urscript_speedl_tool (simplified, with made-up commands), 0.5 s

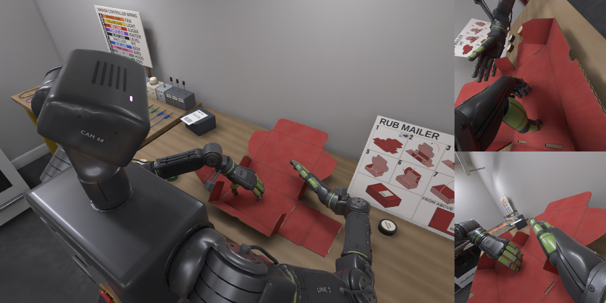R 169 708 647, -91 37 17, 9 -23 97, 30, tips 57 103 75, 27 143 97, 4 154 102, -18 145 97, -40 123 85. L 28 779 687, 7 98 20, -95 1 31, 68, tips 15 -7 124, 20 -93 125, 4 -87 125, -12 -88 122, -28 -90 109. Base. Camera 797, -4 64 77, 100 6 0

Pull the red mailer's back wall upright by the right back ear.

right: speedl(in_tool([0.017, -0.099, 0.034, 0.27, -0.32, -0.42]), a=5)
right: rq_move(176)
right: set_thumb([-0.004, 0.000, -0.001])
right: set_index([0.000, 0.000, 0.000])
right: set_middle([0.000, 0.000, 0.000])
right: set_ring([0.000, 0.000, 0.000])
right: set_little([0.001, 0.004, -0.002])
left: speedl(in_tool([0.000, 0.000, 0.000, 0.00, 0.00, 0.00]), a=5)
left: rq_move(76)
left: set_thumb([0.000, 0.000, 0.000])
left: set_index([0.000, 0.000, 0.000])
left: set_middle([0.000, 0.000, 0.000])
left: set_ring([0.000, 0.000, 0.000])
left: set_little([0.000, 0.000, 0.000])
set_base([0.000, 0.000, 0.000])
